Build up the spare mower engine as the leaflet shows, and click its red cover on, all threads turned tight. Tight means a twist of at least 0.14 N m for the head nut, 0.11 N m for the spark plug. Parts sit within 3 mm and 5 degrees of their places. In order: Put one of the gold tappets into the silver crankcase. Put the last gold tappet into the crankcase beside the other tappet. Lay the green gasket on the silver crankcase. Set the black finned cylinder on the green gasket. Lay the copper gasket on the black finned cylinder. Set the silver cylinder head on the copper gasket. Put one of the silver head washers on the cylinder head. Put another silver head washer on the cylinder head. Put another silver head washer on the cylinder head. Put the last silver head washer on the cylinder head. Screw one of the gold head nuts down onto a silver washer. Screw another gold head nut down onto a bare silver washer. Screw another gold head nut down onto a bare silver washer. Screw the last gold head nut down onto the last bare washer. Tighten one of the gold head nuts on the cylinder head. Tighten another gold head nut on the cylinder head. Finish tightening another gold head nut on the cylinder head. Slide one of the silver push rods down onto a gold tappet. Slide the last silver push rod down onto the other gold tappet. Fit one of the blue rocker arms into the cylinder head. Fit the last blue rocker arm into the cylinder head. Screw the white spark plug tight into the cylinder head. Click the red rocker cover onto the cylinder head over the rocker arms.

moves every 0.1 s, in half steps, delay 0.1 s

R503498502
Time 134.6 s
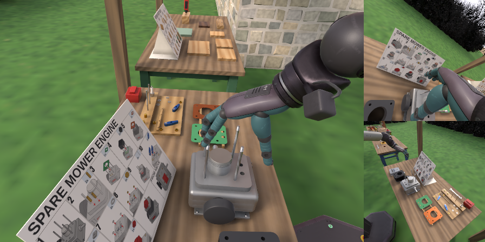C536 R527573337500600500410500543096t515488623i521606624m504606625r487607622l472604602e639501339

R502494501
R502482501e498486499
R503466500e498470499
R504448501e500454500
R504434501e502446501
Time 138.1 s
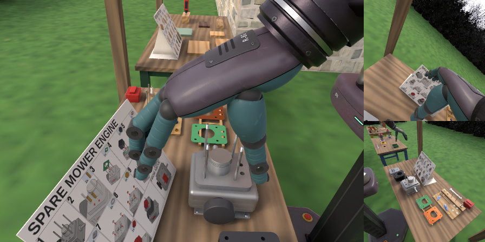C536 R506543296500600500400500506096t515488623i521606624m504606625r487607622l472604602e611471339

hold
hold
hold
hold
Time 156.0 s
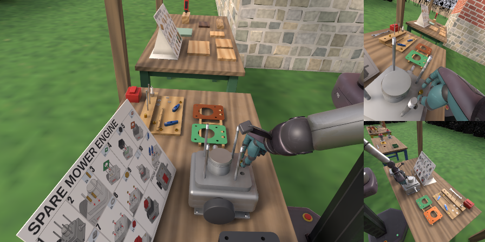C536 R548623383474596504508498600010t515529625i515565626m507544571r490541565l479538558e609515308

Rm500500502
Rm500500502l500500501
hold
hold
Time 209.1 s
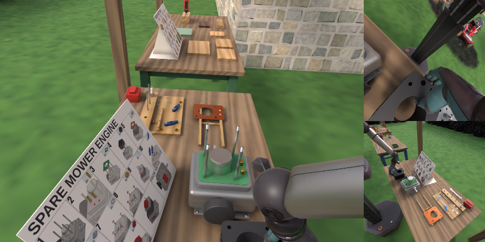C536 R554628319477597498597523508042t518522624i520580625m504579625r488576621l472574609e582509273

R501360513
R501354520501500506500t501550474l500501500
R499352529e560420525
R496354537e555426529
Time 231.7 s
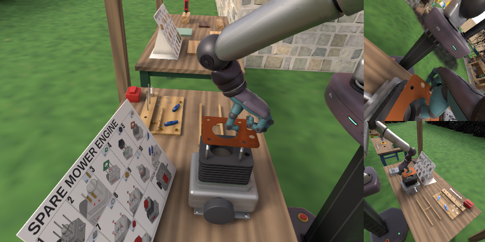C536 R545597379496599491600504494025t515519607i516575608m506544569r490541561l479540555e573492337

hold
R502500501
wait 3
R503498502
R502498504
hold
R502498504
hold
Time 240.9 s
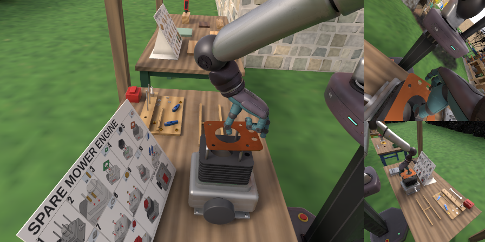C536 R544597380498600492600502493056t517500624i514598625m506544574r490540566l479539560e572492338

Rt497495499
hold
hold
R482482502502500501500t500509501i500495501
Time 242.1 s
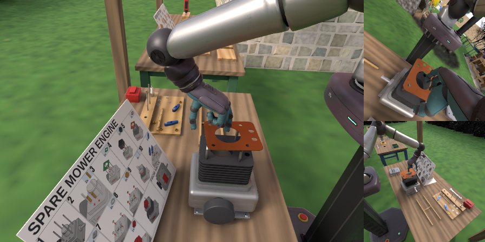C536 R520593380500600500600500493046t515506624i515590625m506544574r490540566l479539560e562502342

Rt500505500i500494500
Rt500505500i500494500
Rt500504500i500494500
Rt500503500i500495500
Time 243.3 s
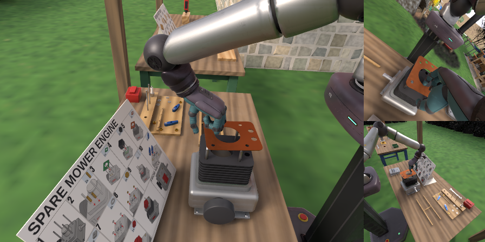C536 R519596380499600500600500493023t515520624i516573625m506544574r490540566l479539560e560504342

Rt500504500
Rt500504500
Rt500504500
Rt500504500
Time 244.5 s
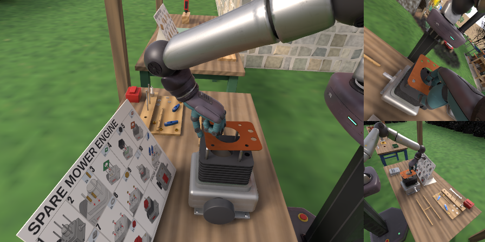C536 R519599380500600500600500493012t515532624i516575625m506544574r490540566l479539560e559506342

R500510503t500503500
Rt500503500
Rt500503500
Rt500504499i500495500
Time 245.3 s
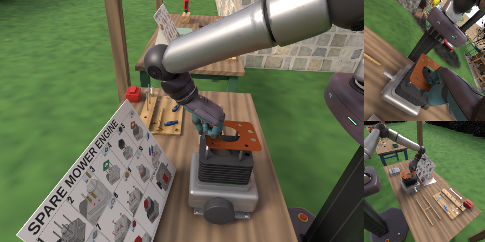C536 R519601380499600500600500493000t516544622i516565624m506543574r490540566l479539559e558507342

R503460502t504529484i505468486m500500497r500500497l500501498
R503448502t508545468i510455471l501500497
R503450502t507537473i508464476m500500497r500500497
R502464501t506534475i508464476m500500497r500500497l501500498
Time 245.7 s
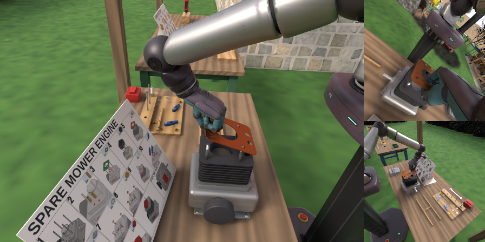C536 R519595380499600500600501493000t516550619i516557622m506544571r490540564l479539557e560504343

Rt506532477i508462475m500500497l500500498
Rt507531478i509461474m500500497r500500497l500500498
R499494504m500500497r500500497l500500498
Ri509460473m500500497l500501498
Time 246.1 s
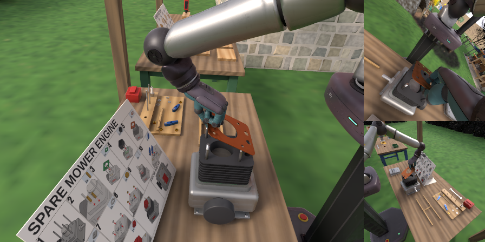C536 R519592380499600500600501493000t515552619i516559623m506545567r490540560l479539555e561502343

Rm500500497r500501497l500501498
Rt507530479m500500497l500501498
Ri509459472
Rr500501499l500501499
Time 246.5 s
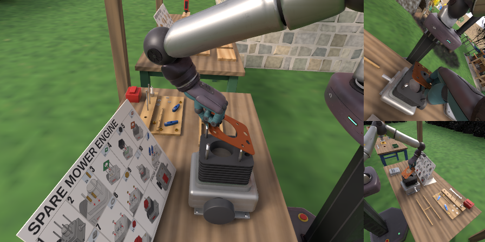C536 R519592380499600500600501493000t515553618i516560623m507545563r490541557l478541552e561502343

Rl500501499
Rr500501499
Rt507529479r499501499
Ri509458471
Rr499501499
hold
R501496506
R502494504t507529480r500501500
R502490504
R503492502
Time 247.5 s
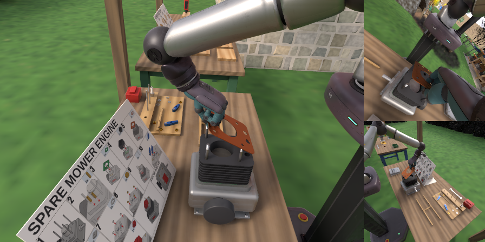C536 R519592380499600500600501493000t515553619i516559623m507545563r489542556l478542551e561501343

Rt507529479
R503496502
hold
hold
hold
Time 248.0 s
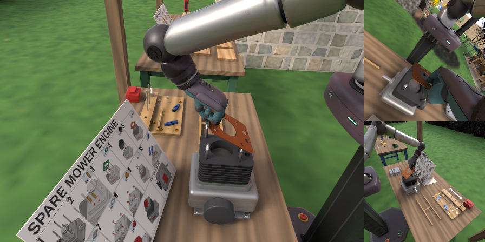C536 R519591380499600500600501493000t515552619i516559623m507545563r490543556l478542551e561501343

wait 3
R498504503t506524485i508462477
R491510506t505517490i506468482m500501499r500501499
R487516508t504510495i504474488l500501499
R489520509t503505498i503482493m500501499
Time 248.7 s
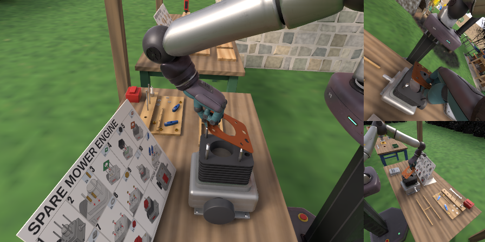C536 R518592381499600500600501493000t516550620i517558623m507545562r490544556l478542551e561502343

R490522508t502502500i501490497
R493522507t501503500i500493498
R494522505t501503499i500495498m500500501l501499501
R494524505i500496499r500499500
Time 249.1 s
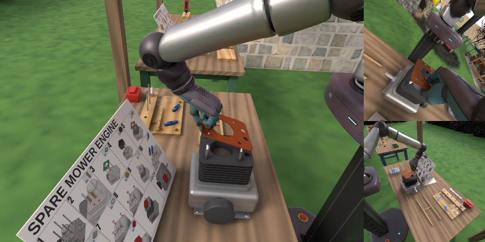C536 R516595382500600500600500493000t517546623i517557623m507546561r490544555l478543550e559504344

R495524504t500503499i500497499e488524499
R495524504t500502500
R498516503t500501500i500497499
R500508503
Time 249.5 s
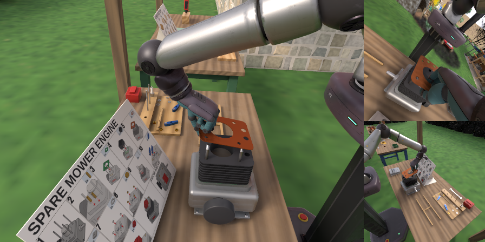C536 R515600382500600500600500493000t516545623i516558624m507546562r490543555l478542551e557508345

Ri500498499m500499501r500500501
hold
Ri500498500
Rl500500501
Rm500500501
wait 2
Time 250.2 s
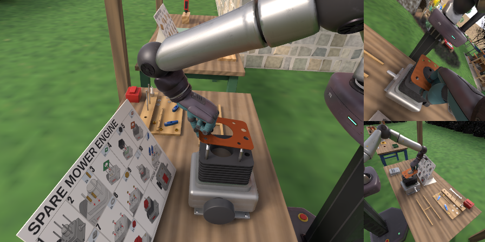C536 R515600382500600500600500493000t516545623i516559624m507545564r490543557l478542552e556509345

hold
R503504502500502500500
R504508501500504500500
R506512499500506500500
R506514499500506500500r500500501
R506514499500506500500
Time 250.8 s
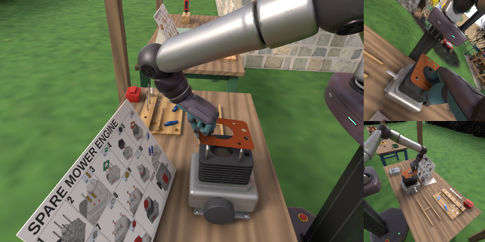C536 R515601382500600500600500492000t516545623i516558624m507545564r490543557l478542552e556509345

R506514499500506500500t500503499
hold
Rt500504499
hold
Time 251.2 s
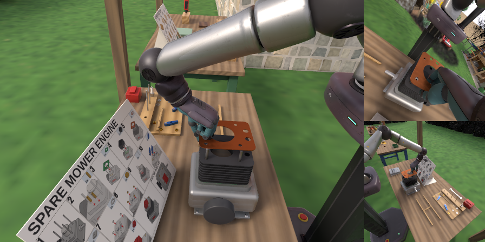C536 R516604381500600500599500489000t516544623i516558624m507545564r490543557l478542552e555510345

hold
hold
hold
hold
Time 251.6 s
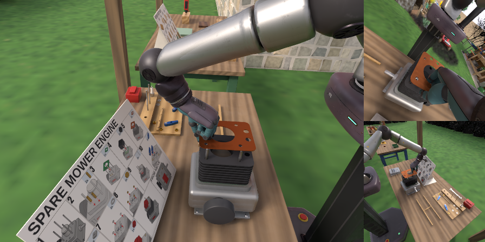C536 R516604381500600500599500488000t516543624i516558624m507545564r490543557l478542552e555510345

R505500503
R508502503502502501500
R510502502
R510502502500504503500
R509504501
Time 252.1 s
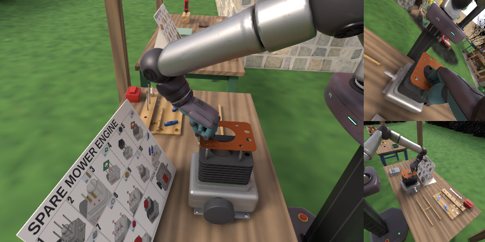C536 R516604382500600500599500488000t516543624i516558624m507545564r490543557l478542552e556510345

R509506501
R506508502
R503508502500500500500t500504499
hold
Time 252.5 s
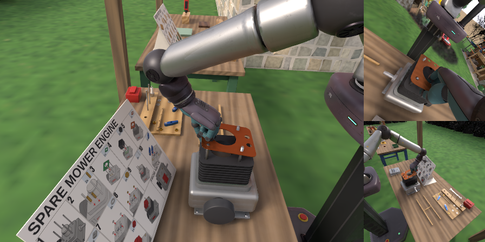C536 R517605382499600500599501486000t516545623i516559624m507545564r490543557l478542552e556510344

hold
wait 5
R502502501
R502506501
R502508501
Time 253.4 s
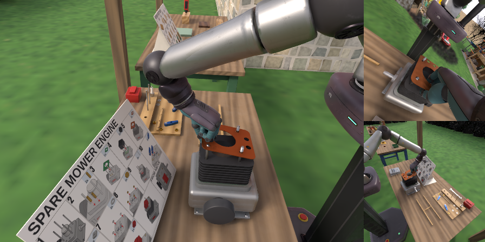C536 R517605382500600500599500486000t516545623i516559624m507545564r490543557l478542552e556510344

R502508501
hold
hold
hold
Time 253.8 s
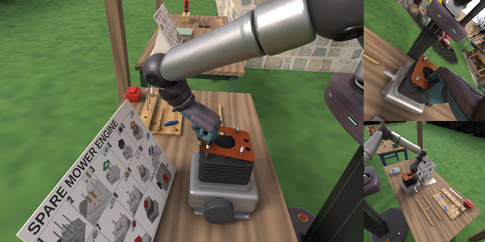C536 R517607381500600500599500486000t516545623i516559624m507545564r490543557l478542552e555511344

hold
R505500503t500501500i500498500
R506500502t500499500i500499500
R509500501t500498500i500502500
R509498501t500496500i500504500
R512498501t500484500i500511500m500500502r500500502l500500501
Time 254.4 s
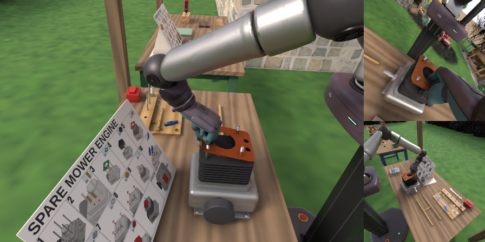C536 R518607381500600500599500486000t515544624i516559625m507545564r490543557l478542552e555511344

Rt500473500i499517501m500498504r500498503l501498504
R507498500t500475500i499511501m500498505r500499503l501498505
Rt500487500m500499507r500497504
Rt500498500m499501506r500498504l500500503
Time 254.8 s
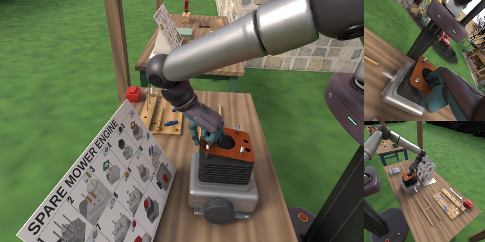C536 R519607381500600500599500486023t515520624i515575625m507543568r490542560l478540555e556510344

Rl500500502
Rr500500502l500500502
Rm500500501r500500502
hold
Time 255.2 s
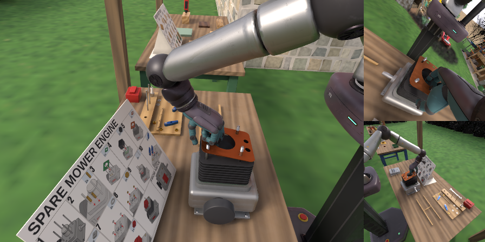C536 R519607381500600500599500487026t515518624i515575626m506544573r490540564l478540558e556510344

Rr500501501l501499501
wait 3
R503498502
R503490502
R503478502
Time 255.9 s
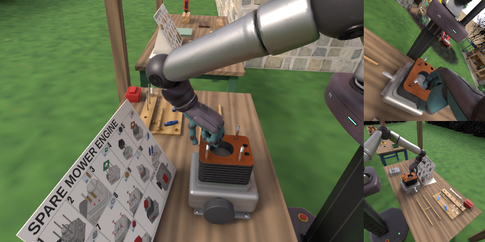C536 R519607381500600500599500486026t515518624i515575626m506543574r490540566l479539560e556510344

R502464501
R502456501
R503464502
hold
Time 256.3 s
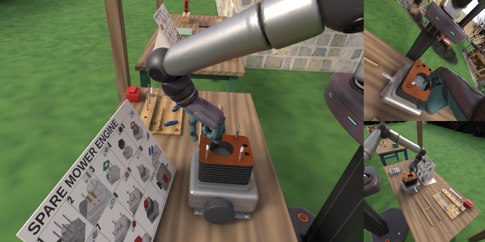C536 R519603381500600500599500487026t515518624i515575626m506543574r490540566l479539560e557508344

R502492504
hold
hold
hold
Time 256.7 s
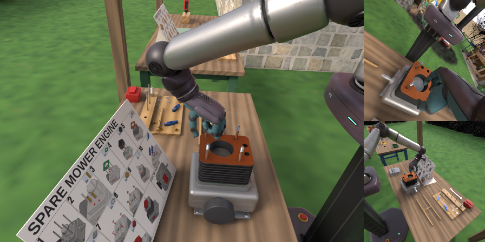C536 R519600381500600500599500487026t515518624i515575626m506543574r490540566l479539560e558506344

Rt500499500i500502500m500500501
Rt499493501i501509501m500500509r500499505l500500501
Rt499482502i502519501m499513534r499501526l501497513
Rt500474500i503522500m498542548r497526550l499509537
Rt500477498i502521498m498555540r496559549l493541547
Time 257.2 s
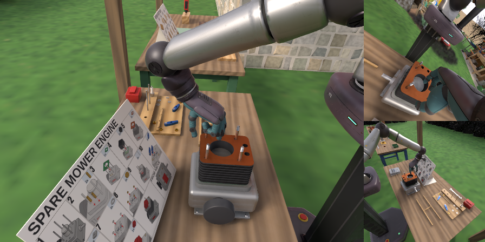C536 R519600381500600500599500486032t515514625i515581626m506543580r490539569l479539561e558506344

Ri504512497m499545517r498559529l491563530
Rt500494498m500528502r500537507l494553507
Rr501516498
Ri501504499r500509498l501511495
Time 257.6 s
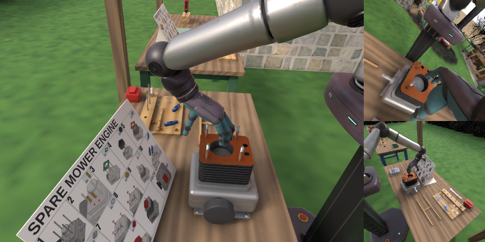C536 R519600381500600500599500487095t515489623i519603625m504597626r487595623l472586610e558506344

Rl500506497
Rm500501500
Rr500501500
hold
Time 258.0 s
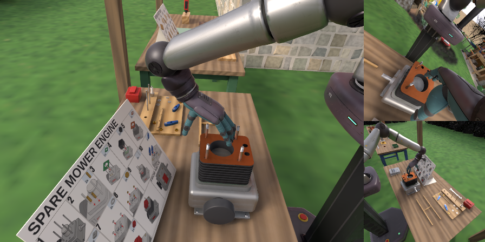C536 R519600381500600500599500486096t515488623i521605624m504606625r487606621l472604603e558506344

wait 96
R503468500t500506502i500495501m500495500r500494500l500497502
R505440493500498500500e521472491
R513418470500486503500m500499500l500496502
R522418444500474503500t500512502i500499500m500500501
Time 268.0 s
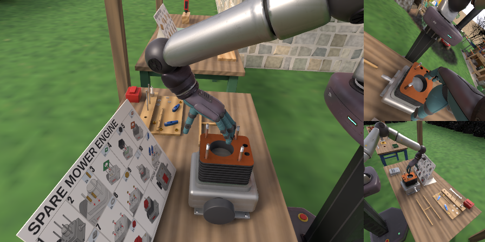C536 R519598381500600500599500487096t515490624i521601626m504604625r487604621l472603603e559504344

R529438417501460506500t500501500i500504499m500498500
R533464404501454506500t500510502i500501500m500495500
R535484398500452507500t501523501i500493501m500491500
R536494396500450507500t500495499i500503499m499500500l500501500
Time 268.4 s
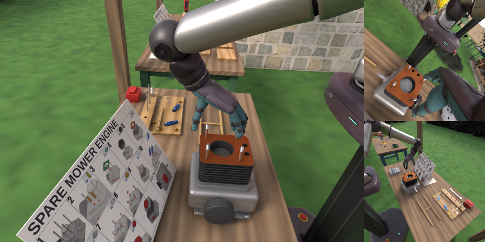C536 R523586370497600500600503505086t515498626i521598627m504601625r487601621l472600605e570496336

R536498396500450507500m500502500l501500500
R536500396500450507500
R536498396500450507500
R536498396497450508500e576492461
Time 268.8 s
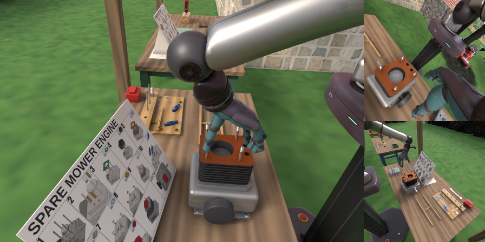C536 R528586353493600499595507532089t515495625i521600626m504600625r487601621l472600605e583492328

R536498396497450508500
R536500396495450507500
R536498396495450507500
R536498396495450507500
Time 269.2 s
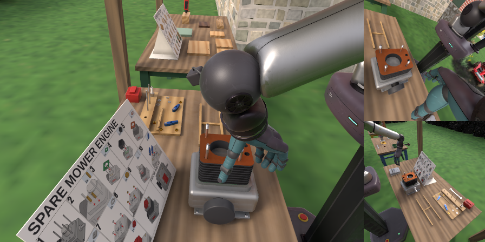C536 R533586336490599495582511556092t515493625i521600626m504600625r487601621l473600605e595491322

R536498396495450507500
R536500396495450507500
R535500398495452504500
R535498398495452504500
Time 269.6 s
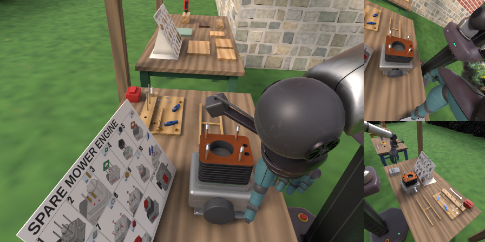C536 R539586319489599490563515577092t515493625i521600626m504600625r487601621l473600605e605490319

R534498397495450504500
R534498397494450505500
R536500396492450504500
R534506399492452504500
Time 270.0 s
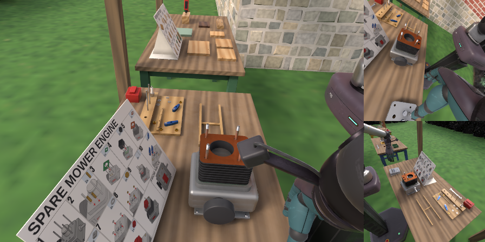C536 R544585301490598484539518590092t515493625i521600626m504600625r487601621l473600605e612490317

R532532403493454503500e527532475
R528562415493458503500e517548468
R520598441494470501500e506562463
R513622468
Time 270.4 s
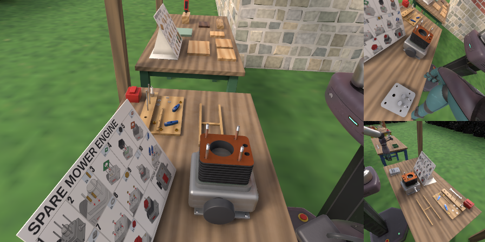C536 R549590285493597479514522596092t515493625i521600626m504600625r487601621l473600605e617494314

R505636489
R503642500
R500638503
R502628504
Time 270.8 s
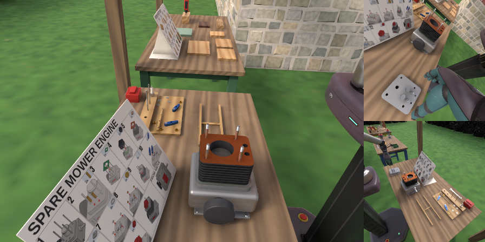C536 R550610281495597477507523597092t515493625i521600626m504600625r487601621l473600605e615506308

R500604503
R502578504
R502546501
hold
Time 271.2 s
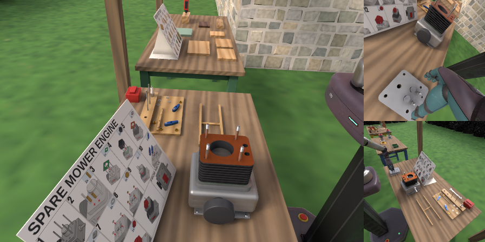C536 R550629281495597477507524597092t515493625i521601626m504600625r487601621l473600605e611517305

hold
hold
hold
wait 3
R500516503
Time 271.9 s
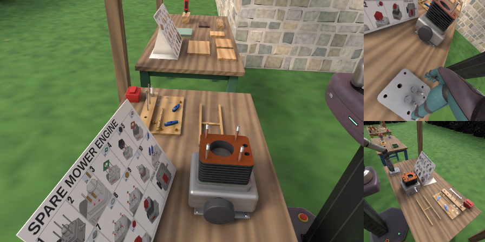C536 R550632281495597477507524597092t515493625i521601626m504600625r487601621l473600605e611519304

R500532503502500501500
R502546504
R500550503
R500550503
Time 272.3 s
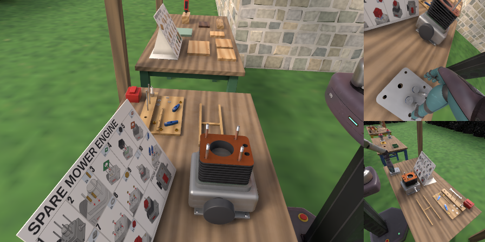C536 R550637281495597477507523597092t515493625i521601626m504600625r487601621l473600605e610522304

R500546503
R503538502
R502526501
R502516501
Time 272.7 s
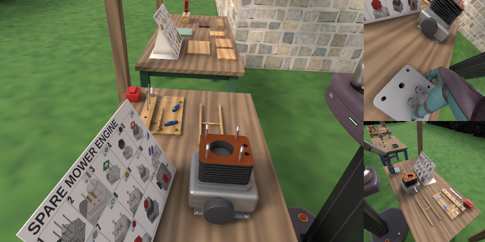C536 R550644281495597478507523597092t515493625i521601626m504600625r487601621l473600605e609528303

hold
hold
hold
hold
Rt500511500i500489500m500488500r500487500l500495503
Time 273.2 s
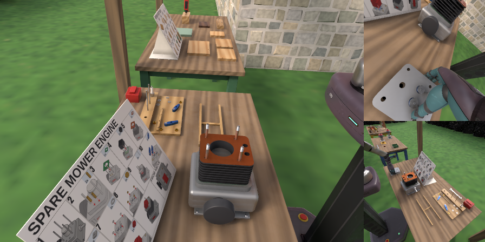C536 R550646281495597477507523597092t515493625i521601626m504600625r487601621l473600605e608530303

hold
Rt500510499i500491499m500488500r500488500l500494503
Rt500504501i500499501m500499500r500499500
Rt500524502i500491502m500496500r500501500
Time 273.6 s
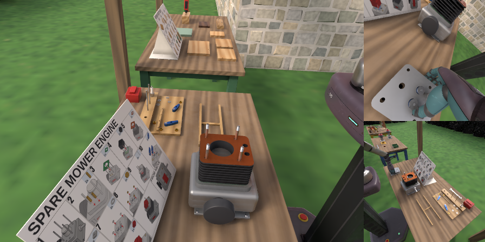C536 R550646281495597478507523597078t516499624i521593625m504592626r487590621l472594607e608530303

Rt501541498i500481502m500490499
Rt502546495i500477501m500488499r501496500
Rt502544493i500476500m500486499r501493500l500499500
R502496504
